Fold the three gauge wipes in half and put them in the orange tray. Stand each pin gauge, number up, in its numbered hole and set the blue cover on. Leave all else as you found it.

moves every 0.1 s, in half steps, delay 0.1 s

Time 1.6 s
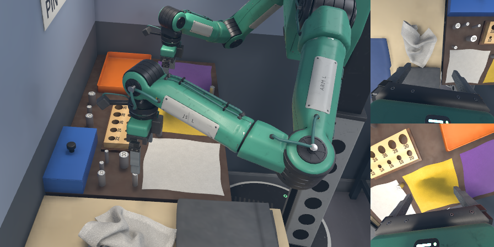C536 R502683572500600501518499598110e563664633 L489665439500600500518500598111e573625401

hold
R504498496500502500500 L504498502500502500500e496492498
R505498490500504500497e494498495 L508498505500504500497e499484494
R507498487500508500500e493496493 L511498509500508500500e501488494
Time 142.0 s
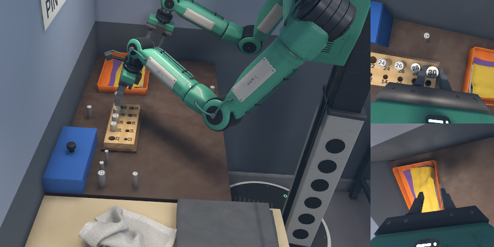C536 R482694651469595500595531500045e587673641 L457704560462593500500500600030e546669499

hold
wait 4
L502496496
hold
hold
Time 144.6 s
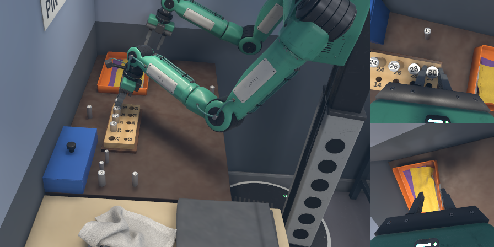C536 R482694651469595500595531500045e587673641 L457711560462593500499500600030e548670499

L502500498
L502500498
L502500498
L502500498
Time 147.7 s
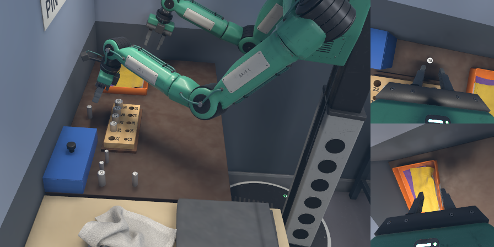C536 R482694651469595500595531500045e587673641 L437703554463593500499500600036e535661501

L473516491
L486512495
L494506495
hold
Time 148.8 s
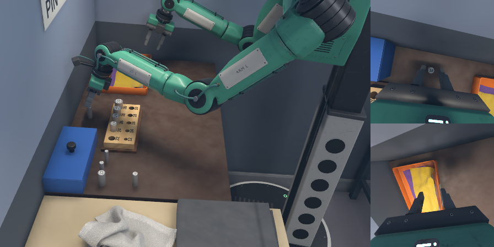C536 R482694651469595500595531500045e587673641 L432707552462593500499500600036e531658502

L504516496
L504516496500502500500
L502516498
L502516500
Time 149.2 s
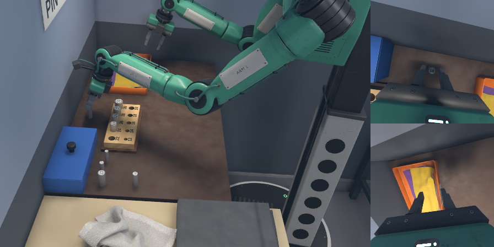C536 R482694651469595500595531500045e587673641 L432711551463593500500500600036e532658502

L502516500
L502512498
L502508498
hold
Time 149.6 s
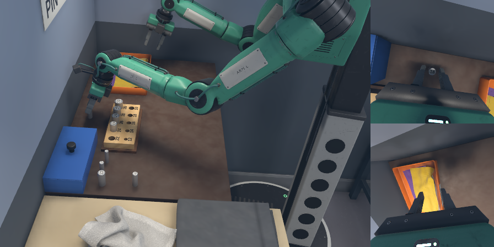C536 R482694651469595500595531500045e587673641 L432714551463593500500500600036e532658503

hold
L502498498502500500473
hold
L500498498
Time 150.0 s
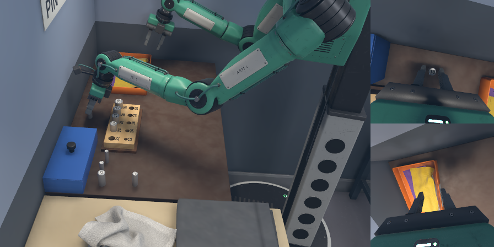C536 R482694651469595500595531500045e587673641 L432715552463593501500500600018e532658503

hold
hold
hold
L502494498
L502492498
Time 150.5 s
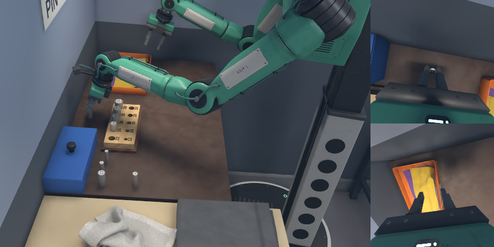C536 R482694651469595500595531500045e587673641 L432715552463593501500500600017e532658503

L502488498
L502484498
L502478498498498502500
L502472498
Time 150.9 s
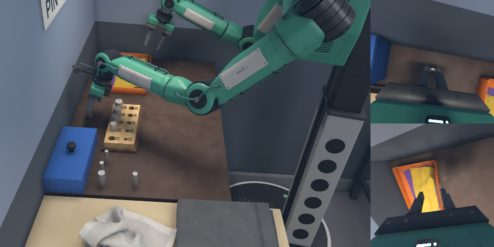C536 R482694651469595500595531500045e587673641 L432713552463593501500499600017e532658502

L504464500
L504458498
L508452497
L513448495
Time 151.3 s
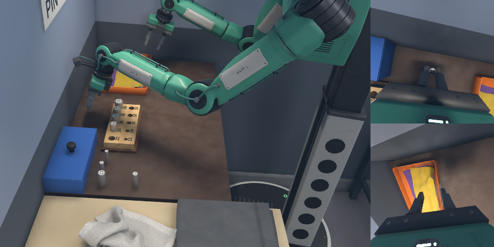C536 R482694651469595500595531500045e587673641 L432706552462592499500500600017e532658502

L514454497e495496489
L518466498
L524482496
L531492495
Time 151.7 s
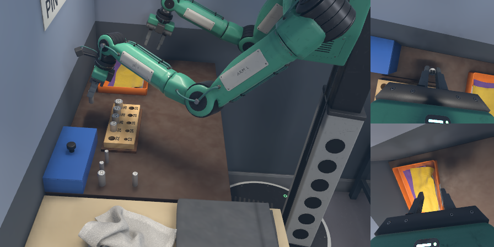C536 R482694651469595500595531500045e587673641 L435697551462592499499500600017e532659499

L541498494
L549496493
L557498492
L561498494
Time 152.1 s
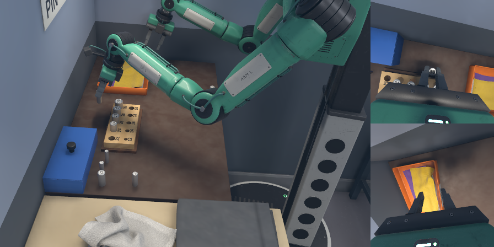C536 R482694651469595500595531500045e587673641 L444696550462592499499500600017e539665495

L563498494
L563498492
L557498492
L553498493
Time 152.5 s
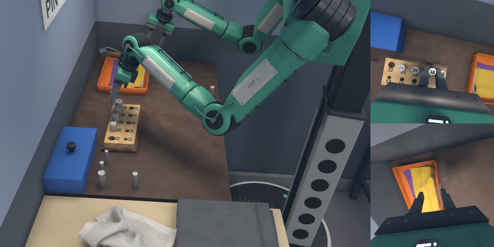C536 R482694651469595500595531500045e587673641 L458696549462592500500500600017e548671491

L545498497
L537500496
L524508496
L518518498
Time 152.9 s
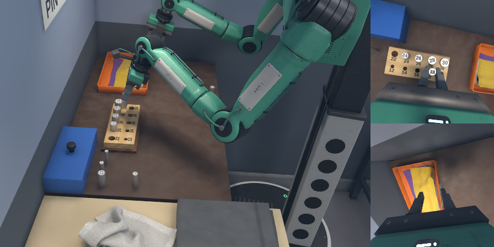C536 R482694651469595500595531500045e587673641 L466697549462592500500500600017e553673489

L514522497
L510524497
L508524499
L506518499
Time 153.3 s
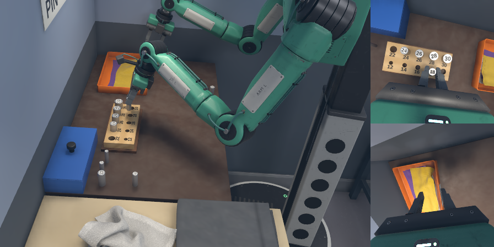C536 R482694651469595500595531500045e587673641 L469702548462593499499500600017e556675488

L504510498
L502506498e494498495
L502502498
hold
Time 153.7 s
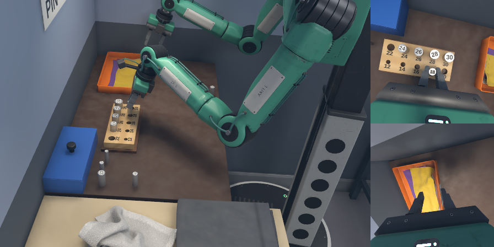C536 R482694651469595500595531500045e587673641 L469705548462593499500501600017e556675487

hold
hold
L504500498
L504502498
L502504498
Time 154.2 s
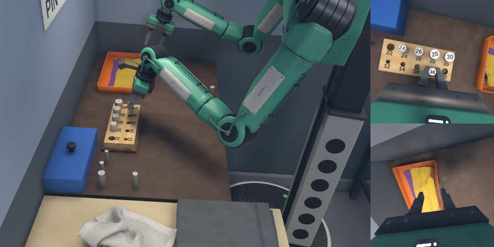C536 R482694651469595500595531500045e587673641 L469705548462593500500500600017e557675487

L502506498
L502506498
L502506500
L502508500
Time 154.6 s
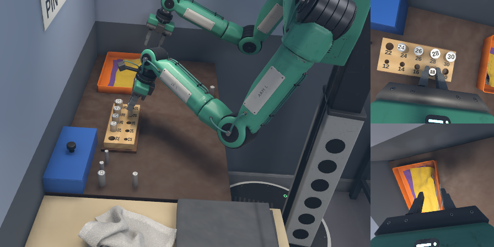C536 R482694651469595500595531500045e587673641 L469707548462593499500500600017e557675487

L502508498
L502508498
L502510498
L502510498
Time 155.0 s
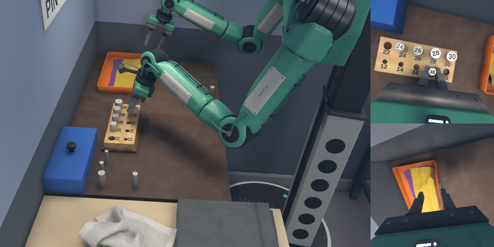C536 R482694651469595500595531500045e587673641 L469709548462593500500500600017e558675487

L502508498
L502506500
L502506500
hold
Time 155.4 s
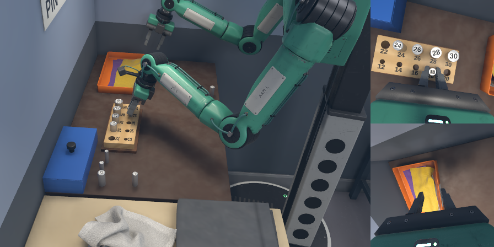C536 R482694651469595500595531500045e587673641 L469711548462593499500500600017e558676487

L502502498
hold
L500502498
hold
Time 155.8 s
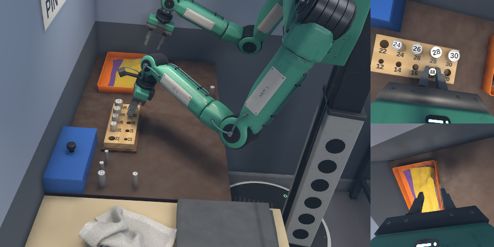C536 R482694651469595500595531500045e587673641 L469712548462593500500500600017e559676487

L502498498
hold
hold
hold
hold
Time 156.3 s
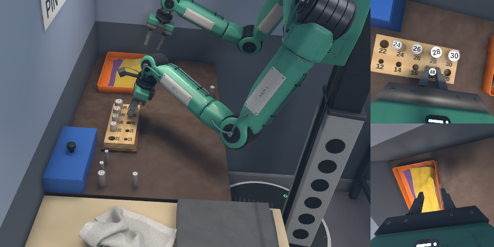C536 R482694651469595500595531500045e587673641 L470712548462593500500500600017e559676487

hold
L500498498500500500510
L500498498500500500507
hold
hold
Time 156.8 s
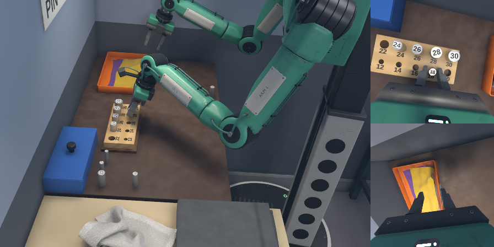C536 R482694651469595500595531500045e587673641 L469712548462593500500500600024e559676487

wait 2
L502492500
L502484500
L502474498
L506466501500502498500
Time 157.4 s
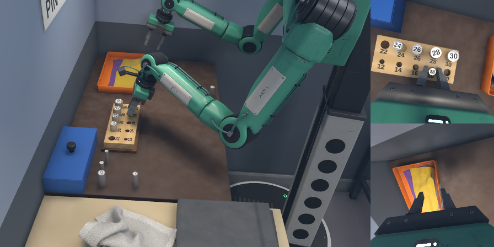C536 R482694651469595500595531500045e587673641 L469711548462593500500500600024e558676487

L517462508
L534464520500502500500
L551478531500508500500
L562492541500512500503
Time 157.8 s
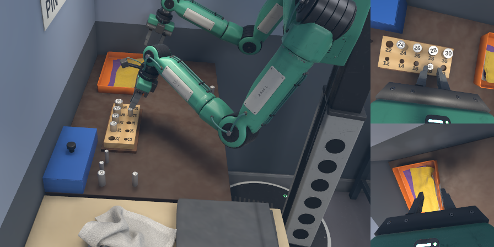C536 R482694651469595500595531500045e587673641 L474703551463593500502500600024e560676488

L568498545500514500500
L573500550500516500500
L575498550500518500500
L577500550500516500500
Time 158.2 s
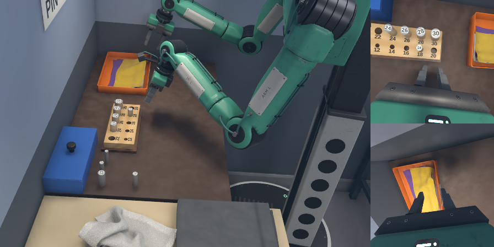C536 R482694651469595500595531500045e587673641 L489702562463593505513500599027e566679490

L579498552500516500500
L583498553500516500504e525506513
L581498553500516500500
L581500553502516498506
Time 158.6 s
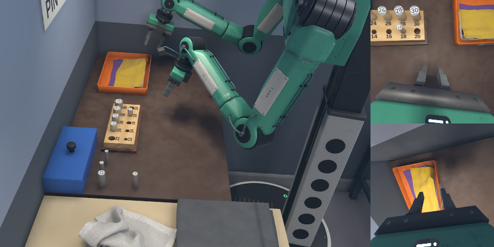C536 R482694651469595500595531500045e587673641 L506702573463593509525501597032e573680493

L581500553502516498500
L581498553500516500500
L579498550500516500500
L577498550500516500500
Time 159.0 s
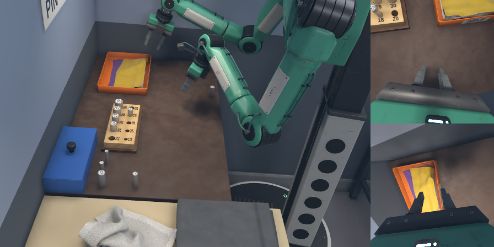C536 R482694651469595500595531500045e587673641 L523702585465593513536500593033e579681498

L575500548500516500500
L570498545500516500503
L558498538500514500500
L549502531500510498500
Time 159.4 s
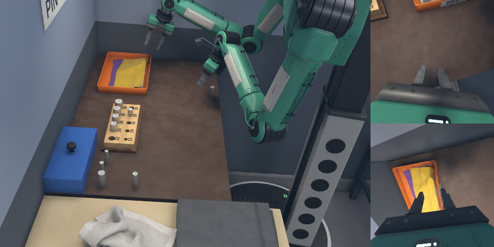C536 R482694651469595500595531500045e586673641 L539702596467593517547501588036e584682503

L540512522
L529520515502502500500e508502503
L519518510e502500500
L512512505
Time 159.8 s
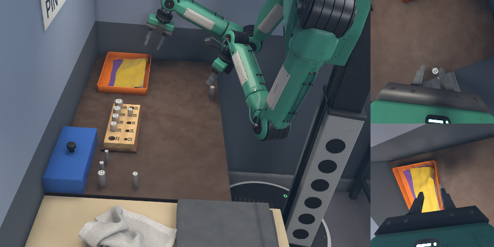C536 R482694651469595500595531500045e586673641 L546706600468593519550500587036e586682504

hold
hold
hold
L502502500
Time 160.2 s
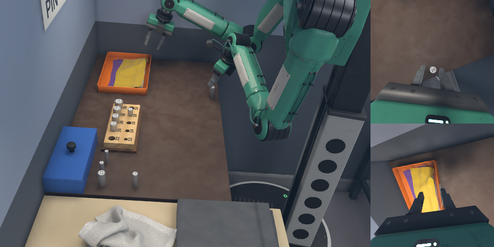C536 R482694651469595500595531500045e586673641 L547707601468593519550500587036e587682504

L504506500
L506510503
L506514503
L506518501
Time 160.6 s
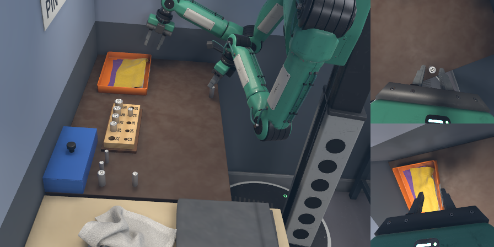C536 R482694651469595500595531500045e586673641 L548709602468593519550500587036e587682505

L504518498
L502518498
L500518498
L500514498
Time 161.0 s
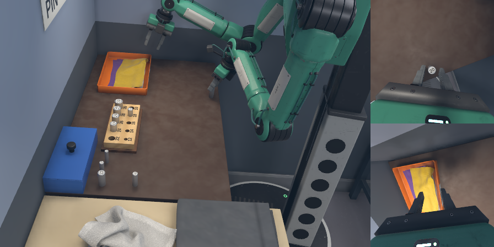C536 R482694651469595500595531500045e586673641 L548713602468593519550500586036e588682504

L502508498
hold
hold
L500498498500500500474
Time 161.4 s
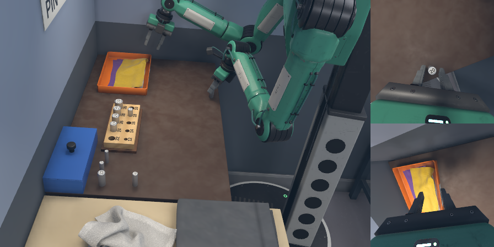C536 R482694651469595500595531500045e586673641 L548715602468593519550500586036e588682503

hold
hold
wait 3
L502496498
L502494498
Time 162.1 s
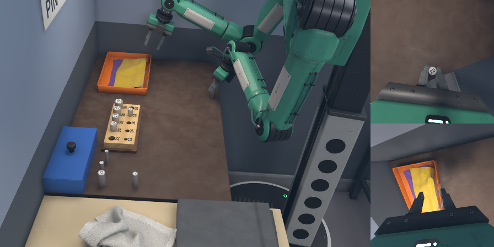C536 R482694651469595500595531500045e586673641 L548715602468593519550500587020e588682504

L502488498
L502482498
L500478498
L500472498
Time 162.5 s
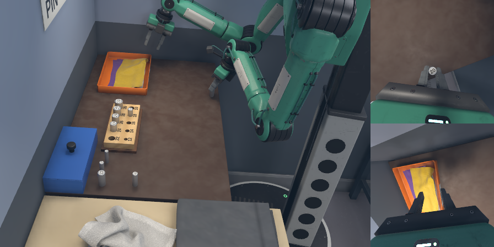C536 R482694651469595500595531500045e586673641 L548712602468593519550500586020e588682504

L500464496
L498458496
L493456493
L487458491500498500500
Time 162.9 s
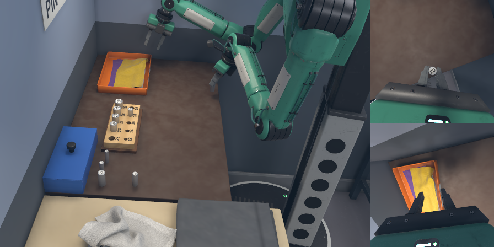C536 R482694651469595500595531500045e586673641 L548706602468593519550500586020e588682505

L481472486500496500500
L476488483500492500500e484500498
L468496481500490502500
L462498476500488502500
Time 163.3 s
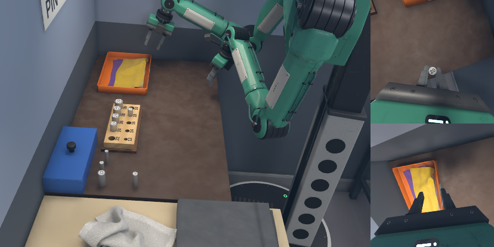C536 R482694651469595500595531500045e586673641 L543700599467593518547500588020e584681506

L457498473500488500500
L453498471500488500500
L447496468500488500500
L443496466500488500500
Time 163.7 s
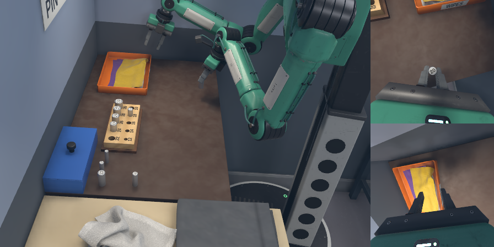C536 R482694651469595500595531500045e586673641 L533700594466593514538500592020e582681504

L439498464500488502500
L437498463500488502500
L433496463500488500500e465494486
L432496461500488500500
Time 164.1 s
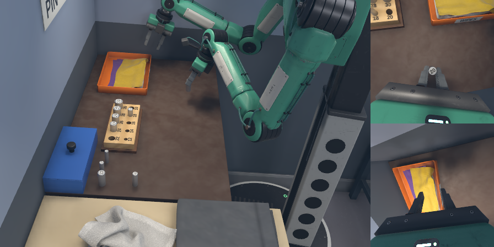C536 R482694651469595500595531500045e586673641 L519700586464593511530500595020e576680502

L432498459500488500500
L432498461500488500500
L432496461502488502500
L432496461502488502500
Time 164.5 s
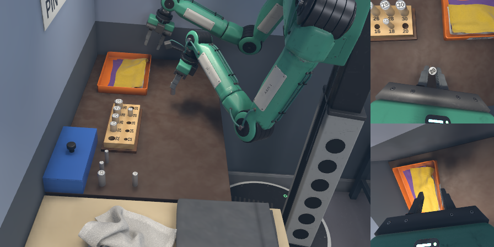C536 R482694651469595500595531500045e587673641 L503700578464593508521500598020e570679499

L434498461500490500500
L436496461500490500500
L437496463500488502500
L441496466500488502500
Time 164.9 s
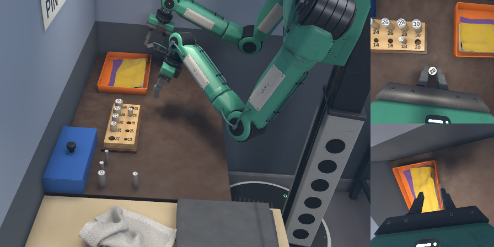C536 R482694651469595500595531500045e587673641 L489700570463593505513500599020e563677498

L447496468500488500500
L455498473500490500500
L460496476500490502500
L466498478500492500500e476490496
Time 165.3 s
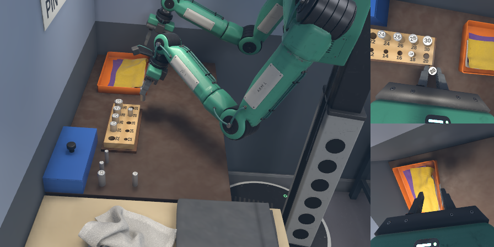C536 R482694651469595500595531500045e587673641 L477700564463593502505500600020e558675498

L474496483500492500500
L479500486500494500500
L485506488
L489514491
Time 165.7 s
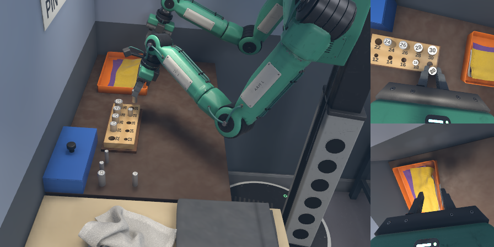C536 R482694651469595500595531500045e587673641 L472700561463593500500500600020e556674498

L491516493
L495514493
L496508496
L500504498
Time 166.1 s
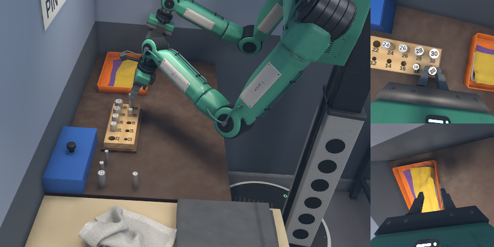C536 R482694651469595500595531500045e587673641 L469704560463593500500500600020e555674497

L500500498
hold
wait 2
L504498500
L506500501
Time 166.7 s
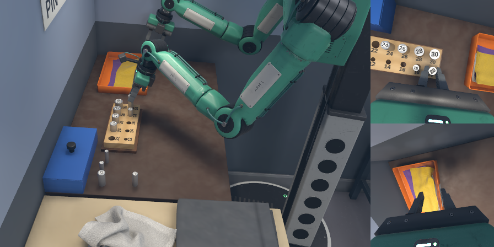C536 R482694651469595500595531500045e587673641 L469705559463593500500500600020e555674497

L506502501
L504504500
L502504498
L502504498
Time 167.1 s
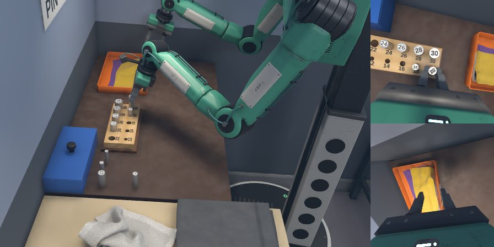C536 R482694651469595500595531500045e587673641 L470706560463593500500500600020e556674497

L502506498
L502508498
L502508498
L502508498
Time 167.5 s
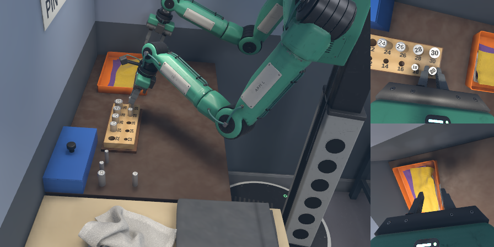C536 R482694651469595500595531500045e587673641 L470708560463593500500500600020e556674497

L502510498
L502510498
L502508498
L502504498
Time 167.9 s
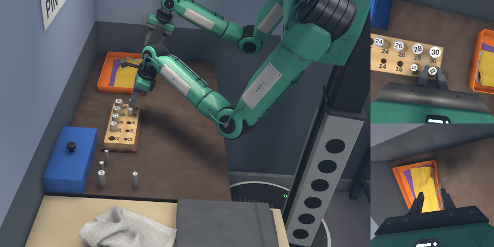C536 R482694651469595500595531500045e587673641 L470710560463593500500500600020e557675497

L502504498
hold
L500500498
L500500498
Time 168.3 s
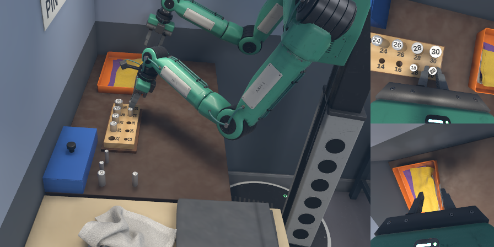C536 R482694651469595500595531500045e587673641 L470711560463593500500500600020e557675497

L502502498
hold
L502502500
hold
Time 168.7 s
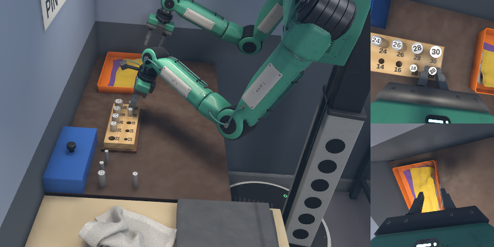C536 R482694651469595500595531500045e587673641 L470712560462593500500500600020e557675497

L502498498
hold
hold
hold
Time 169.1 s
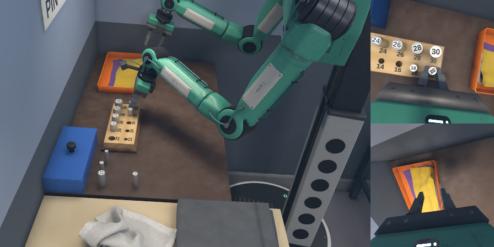C536 R482694651469595500595531500045e587673641 L470712560463593500500500600020e557675497

hold
hold
L500498500500500500510
L502498500500500500506
L502498498
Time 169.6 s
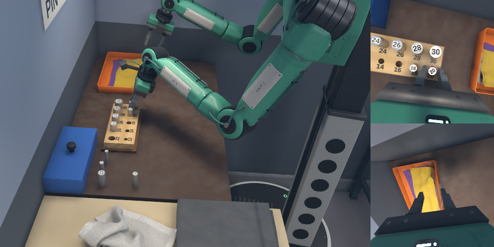C536 R482694651469595500595531500045e587673641 L470712560463593500500500600025e557675497

hold
hold
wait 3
L500492498
L502486498
